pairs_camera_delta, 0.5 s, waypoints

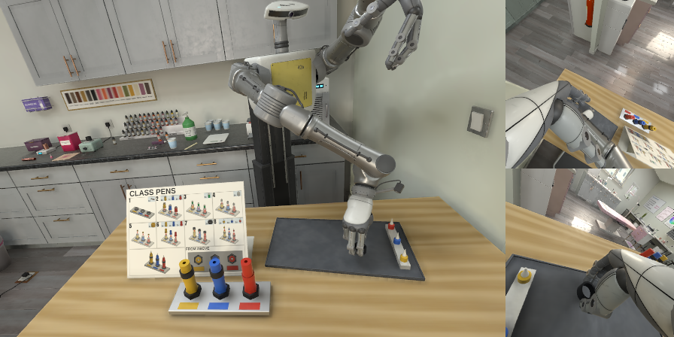R 315 230 745, 13 91 40, -61 39 -69, 29, tips 15 26 134, 26 72 135, 7 72 135, -11 44 62. L 251 -266 542, -58 69 44, -59 -73 36, 104, tips 9 10 133, 25 -112 135, 6 -113 135, -11 -113 131. Base. Camera 593, -12 -91 -40

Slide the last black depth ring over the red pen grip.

R: position x=-105 y=-15 z=-40 rotation rx=+0.0 ry=-0.5 rz=-0.2 grip=-14 thumb thumb_x=+2 thumb_y=+16 thumb_z=-4 index index_x=-1 index_y=-9 index_z=-2 middle middle_x=-1 middle_y=-7 middle_z=-3 ring ring_x=+0 ring_y=+3 ring_z=-2 | L: position x=-1 y=+0 z=+0 | base forward=+0 left=+0 turn_left=+0.0
